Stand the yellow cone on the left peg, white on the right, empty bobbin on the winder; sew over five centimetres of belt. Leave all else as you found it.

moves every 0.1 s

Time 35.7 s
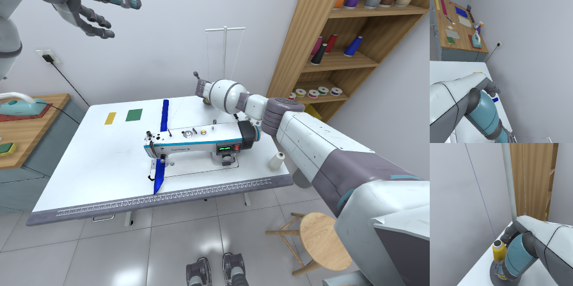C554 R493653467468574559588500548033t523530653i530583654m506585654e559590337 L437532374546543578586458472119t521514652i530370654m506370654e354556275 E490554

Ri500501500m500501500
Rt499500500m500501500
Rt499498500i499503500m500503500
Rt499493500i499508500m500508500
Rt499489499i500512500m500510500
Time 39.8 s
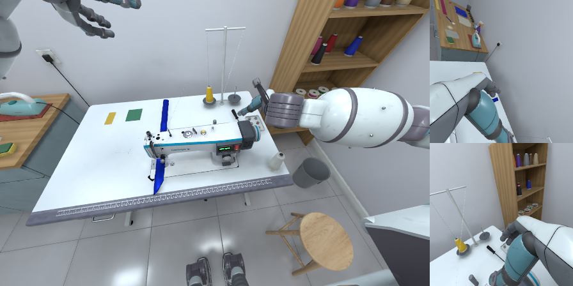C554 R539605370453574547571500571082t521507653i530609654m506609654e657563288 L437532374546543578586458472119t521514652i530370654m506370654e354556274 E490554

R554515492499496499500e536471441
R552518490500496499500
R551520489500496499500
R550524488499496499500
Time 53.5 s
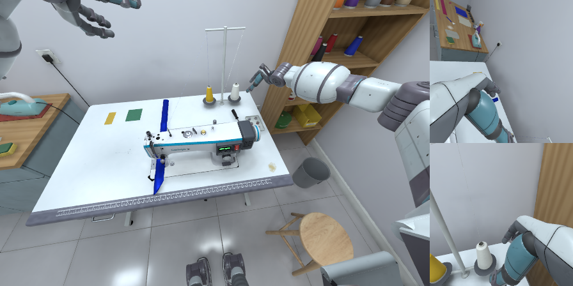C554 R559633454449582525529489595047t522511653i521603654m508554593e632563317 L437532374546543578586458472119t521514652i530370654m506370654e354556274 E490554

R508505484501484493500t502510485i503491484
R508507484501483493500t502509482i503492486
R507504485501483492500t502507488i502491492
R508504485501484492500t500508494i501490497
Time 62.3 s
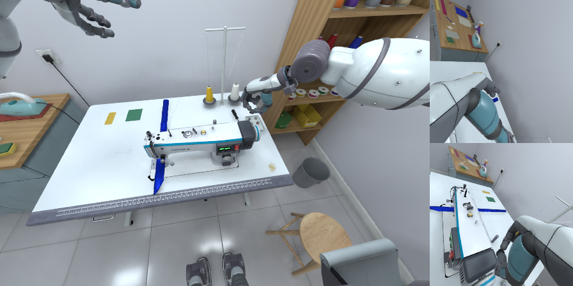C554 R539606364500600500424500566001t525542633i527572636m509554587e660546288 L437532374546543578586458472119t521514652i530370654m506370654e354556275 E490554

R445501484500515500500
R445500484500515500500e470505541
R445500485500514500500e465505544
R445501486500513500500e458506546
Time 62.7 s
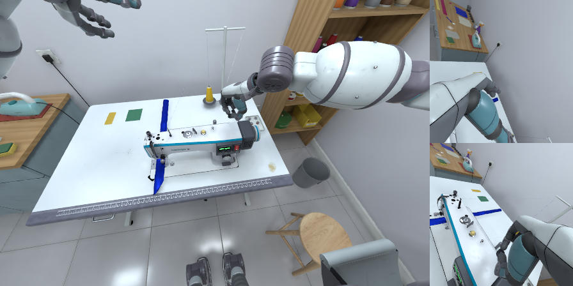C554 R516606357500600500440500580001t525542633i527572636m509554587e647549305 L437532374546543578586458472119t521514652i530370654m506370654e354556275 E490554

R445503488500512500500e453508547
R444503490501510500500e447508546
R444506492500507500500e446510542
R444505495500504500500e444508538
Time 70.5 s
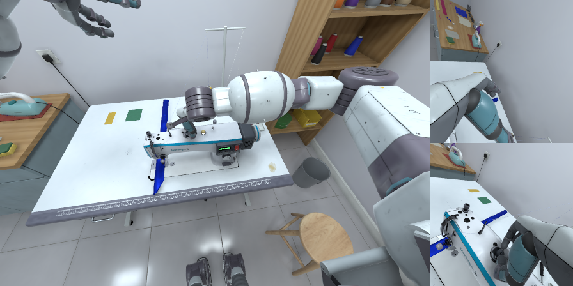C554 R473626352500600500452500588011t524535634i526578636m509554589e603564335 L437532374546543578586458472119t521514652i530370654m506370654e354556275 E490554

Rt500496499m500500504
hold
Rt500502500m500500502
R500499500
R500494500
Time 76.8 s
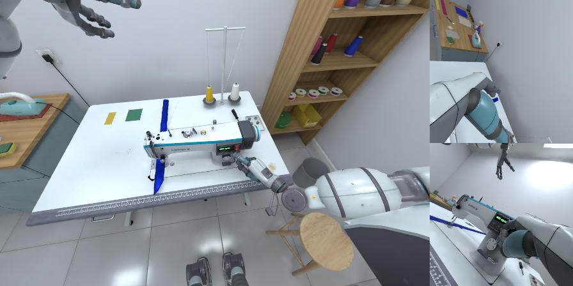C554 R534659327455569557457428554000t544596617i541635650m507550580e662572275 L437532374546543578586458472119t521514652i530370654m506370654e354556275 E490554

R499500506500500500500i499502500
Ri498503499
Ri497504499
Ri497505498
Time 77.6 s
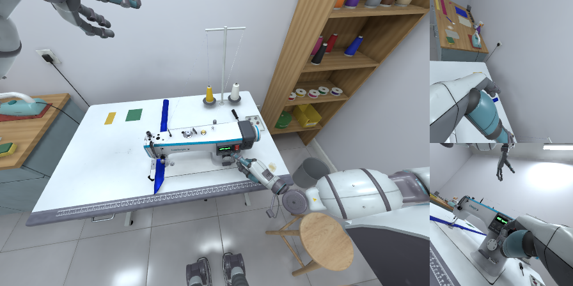C554 R535659325455569557456427553000t544596617i538638649m507550580e662572275 L437532374546543578586458472119t521514652i530370654m506370654e354556274 E490554

Ri501498500
R501500496i502498501
R501501495i501498501
R499501504
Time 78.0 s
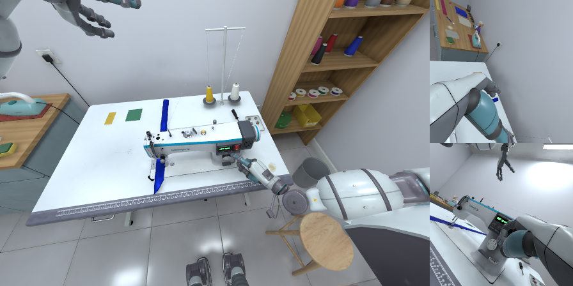C554 R535659325455569557457428554000t544596617i540637649m507550580e662572274 L437532374546543578586458472119t521514652i530370654m506370654e354556275 E490554

R499500506
R501500497
Ri500501500
R499500503
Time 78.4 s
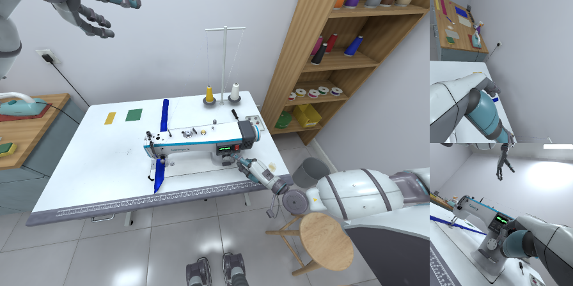C554 R535659325455569557457428554000t544596617i540636650m507550580e663572274 L437532374546543578586458472119t521514652i530370654m506370654e354556274 E490554

hold
R500500497
hold
R500500504
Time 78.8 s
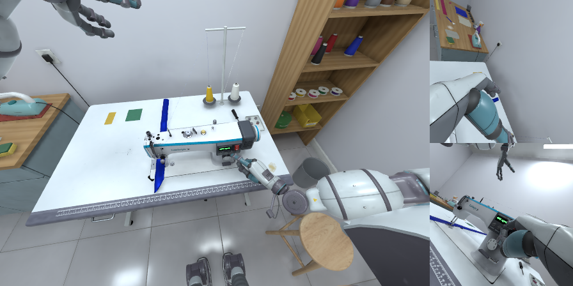C554 R535659325455569557457428554000t544596617i541636650m507550580e663572274 L437532374546543578586458472119t521514652i530370654m506370654e354556274 E490554

R499500506
R500500497
Ri499501499
R500500504i499500500
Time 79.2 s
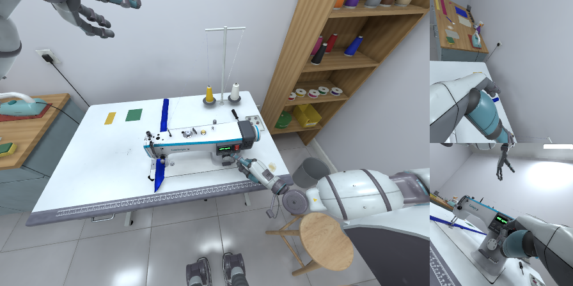C554 R535659325455569557457428554000t544596617i540636650m507550580e663572274 L437532374546543578586458472119t521514652i530370654m506370654e354556274 E490554

R499500506
R500500497e499498503
Re500498501
R499500504
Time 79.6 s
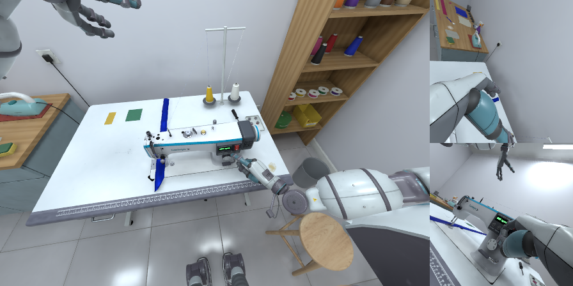C554 R535659325455569557457428554000t544596617i540636650m507550580e662572275 L437532374546543578586458472119t521514652i530370654m506370654e354556275 E490554

hold
R501500496
R502501494i500501499
R500501504i500500499
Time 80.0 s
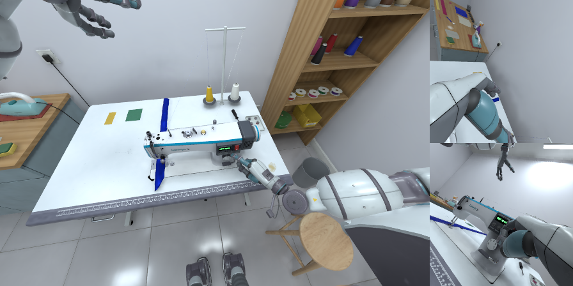C554 R535659325455569557457428554000t544596617i540636650m507550580e662572275 L437532374546543578586458472119t521514652i530370654m506370654e354556275 E490554

R499500506
R500500497
hold
R499500503
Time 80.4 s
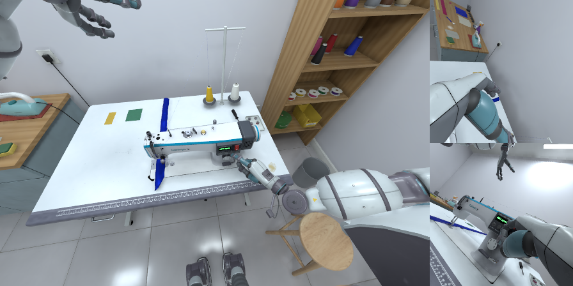C554 R535659325455569557457428554000t544596617i540636649m507550580e662572274 L437532374546543578586458472119t521514652i530370654m506370654e354556274 E490554

hold
R500500497
R501500495i500499501
R500500504i500500501
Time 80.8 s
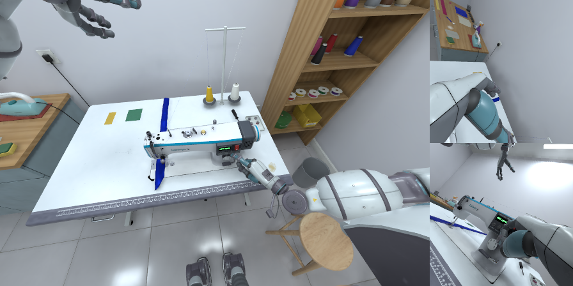C554 R535659325455569557457428554000t544596617i540636649m507550580e662572274 L437532374546543578586458472119t521514652i530370654m506370654e354556274 E490554

R499500506
R500500496i500501500
R501500495
R500500504
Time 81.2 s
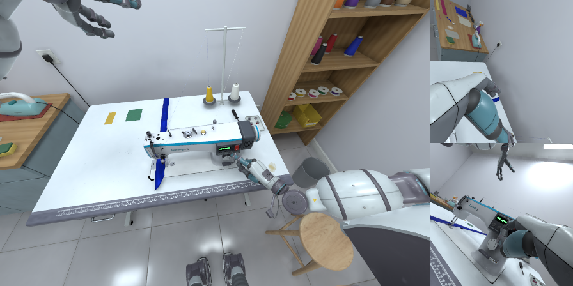C554 R535659325455569557457428554000t545596617i540636650m507550580e663572274 L437532374546543578586458472119t521514652i530370654m506370654e354556274 E490554

R499500506
R500500496e500499502
R501500495
R499500504
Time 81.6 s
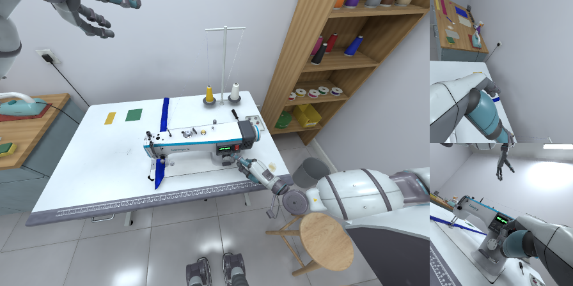C554 R535659325455569557457428554000t545596617i540636650m507550580e662572275 L437532374546543578586458472119t521514652i530370654m506370654e354556275 E490554

hold
R501500496
hold
R499501504
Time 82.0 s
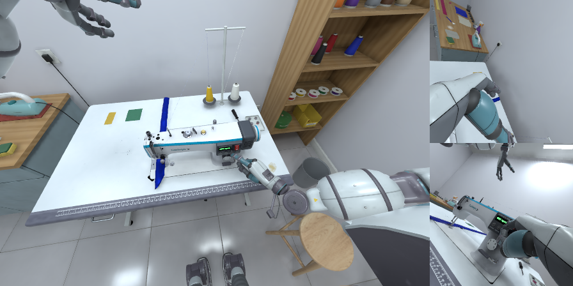C554 R535659325455569557457428554000t544596617i540636650m507550580e663571274 L437531374546543578586458472119t521514652i530370654m506370654e354556275 E490554

R498500506
R500500497
hold
R500501503
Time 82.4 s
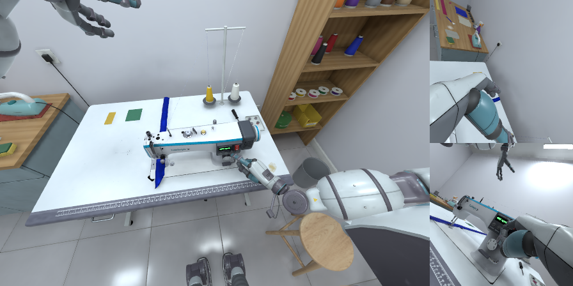C554 R535659325455569557457428554000t545596617i540636650m507550580e663572274 L437532374546543578586458472119t521514652i530370654m506370654e354556274 E490554

hold
R500500497
hold
R500500504
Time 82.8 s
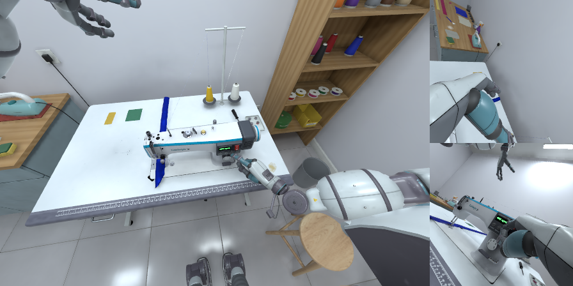C554 R535659325455569557457428554000t545596617i540636650m507550580e663572274 L437531374546543578586458472119t521514652i530370654m506370654e354556274 E490554

R499500506
R500500497
hold
R500500504
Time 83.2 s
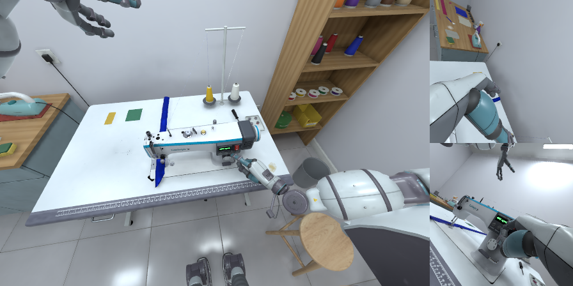C554 R535659325455569557457428554000t545596617i540636650m507550580e663572274 L437531374546543578586458472119t521514652i530370654m506370654e354556274 E490554

R499500506
R500500497
hold
R500500504e498498504
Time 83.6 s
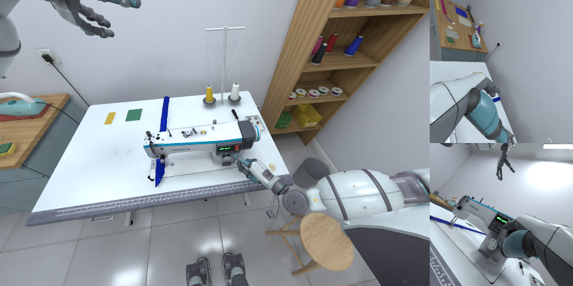C554 R535659325455569557457428554000t544596617i540636650m507550580e663572274 L437531374546543578586458472119t521514652i530370654m506370654e354556274 E490554

R499500506
R500500497
hold
R500500503
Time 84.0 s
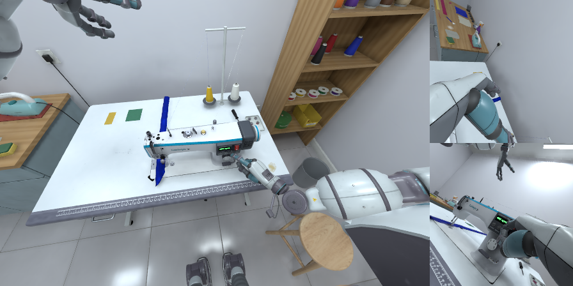C554 R535659325455569557457428554000t545596617i540636650m507550580e662572275 L437532374546543578586458472119t521514652i530370654m506370654e354556274 E490554

hold
R500501497
hold
R499500503
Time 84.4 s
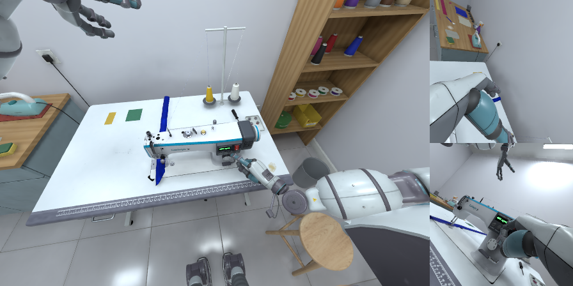C554 R535659325455569557457428554000t545596617i540636650m507550580e662572275 L437532374546543578586458472119t521514652i530370654m506370654e354556275 E490554

hold
R501500497
hold
R500500503
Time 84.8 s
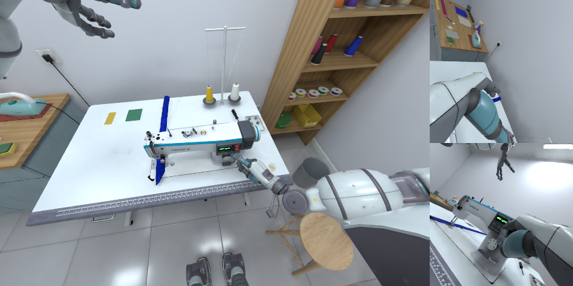C554 R535659325455569557457428554000t544596617i540636650m507550580e662572274 L437532374546543578586458472119t521514652i530370654m506370654e354556274 E490554

hold
R500500497
hold
R499500504
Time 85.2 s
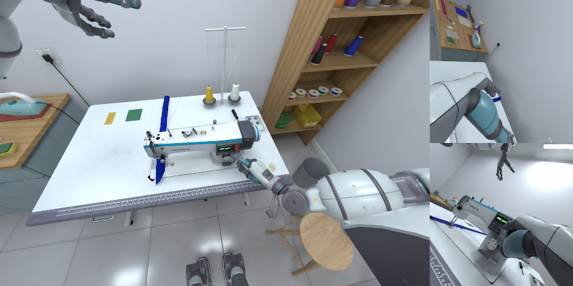C554 R535659325455569557457428554000t544596617i540636650m507550580e663572274 L437532374546543578586458472119t521514652i530370654m506370654e354556274 E490554

R498500510
hold
hold
hold
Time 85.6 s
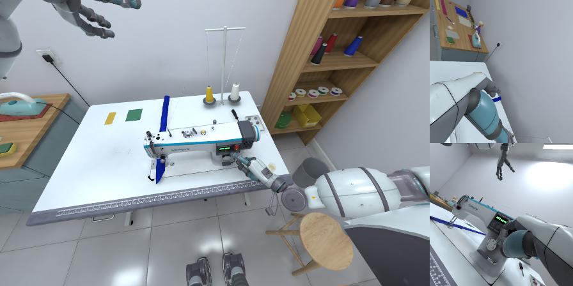C554 R534659327455569557457427553000t545596617i541635650m507550580e662572275 L437532374546543578586458472119t521514652i530370654m506370654e354556275 E490554

Ri498501499
Ri498502499
hold
R501500497i498502499
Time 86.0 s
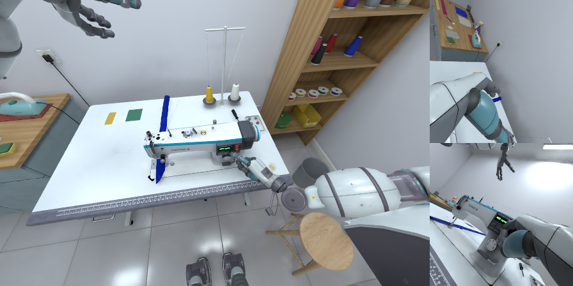C554 R534659327455569557456427553000t545596617i541635650m507550580e662572275 L437532374546543578586458472119t521514652i530370654m506370654e354556275 E490554

R502500490
R506501478i498502499e505496493
R512501468499499500500i501500500e507493488
R523502465500496500500i501499501
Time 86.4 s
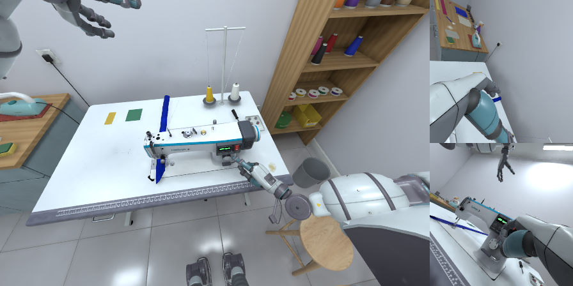C554 R537659319455569556456428554000t544596617i539637649m507550580e664571272 L437532374546543578586458472119t521514652i530370654m506370654e354556274 E490554

R534504467500493500500
R539505474500492500500
R537505480499493500500
R526504487499494501500
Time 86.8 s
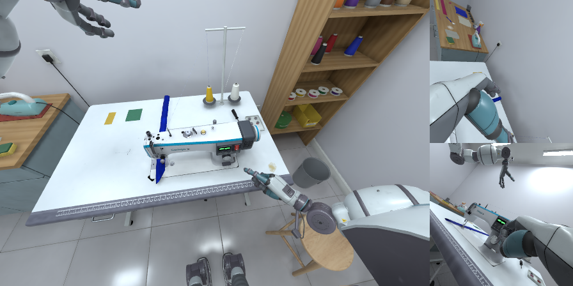C554 R551661307450569552451428549000t545596617i540636650m507550580e670560260 L437531374546543578586458472119t521514652i530370654m506370654e354556275 E490554

R516503492
R507501497500498500500
R503500499
hold
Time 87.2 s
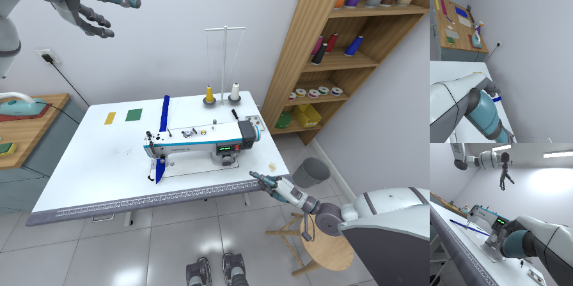C554 R555661305447569550450428547000t545596617i540636650m507550580e672558256 L437532374546543578586458472119t521514652i530370654m506370654e354556274 E490554

hold
hold
hold
hold
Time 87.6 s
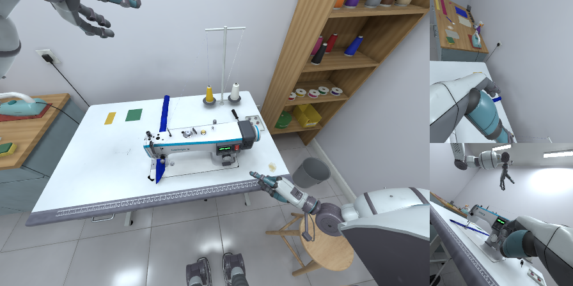C554 R555661305447569550450428547000t545596617i540636650m507550580e672557256 L437531374546543578586458472119t521514652i530370654m506370654e354556275 E490554

hold
hold
hold
hold
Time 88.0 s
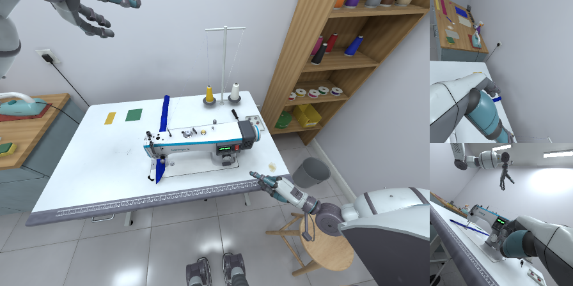C554 R555661305447569550450428547000t545596617i540636650m507550580e672557256 L437531374546543578586458472119t521514652i530370654m506370654e354556275 E490554

done
